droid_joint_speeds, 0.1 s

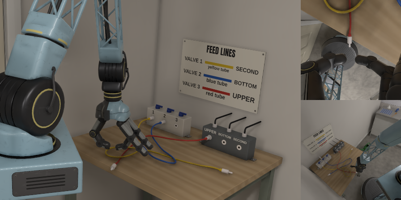R joints -41 25 7 137 -19 19 99, 362 309 86, 4 -3 -100, 83 -56 5, 18, tips 0 -22 158, 30 123 158, 0 19 160, -30 122 159. Torso joints 594. Base. Camera 12 -928 629, 35 90 -27, 94 -34 6

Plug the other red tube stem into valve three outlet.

[-0.13, 0.42, -0.14, -0.20, -0.13, -0.22, -0.03, 0.88, 0.000, 0.000, 0.000, 0.000, 0.000, 0.000, 0.000, 0.000, 0.000, 0.000, 0.000, 0.000, 0.001, 0.000, 0.000, 0.00]
